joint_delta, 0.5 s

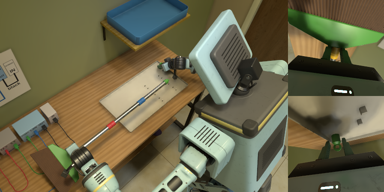R joints 70 33 -61 85 16 -62 61, 666 -237 34, 70 -9 -71, 13 99 0, 38. L joints 14 74 16 96 76 -64 91, 489 586 163, 54 -4 -84, 84 1 54, 26. Torso joints 428. Base. Camera -15 726 1285, 38 -45 -81, -71 -71 6

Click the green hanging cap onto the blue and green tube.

R501487499465497521492462 L505500498496508499498474 B500500500
